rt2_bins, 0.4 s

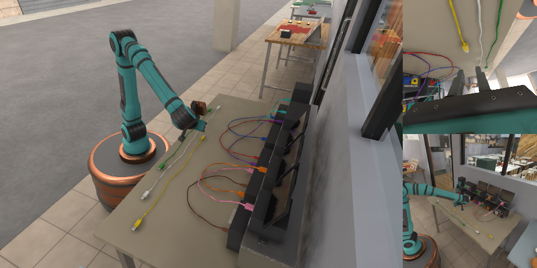R 563 -227 97, 16 72 -68, -98 21 0, 27. Camera 773 -1183 783, -17 79 -60, 98 22 1

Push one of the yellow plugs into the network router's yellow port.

0 133 142 89 128 128 128 193
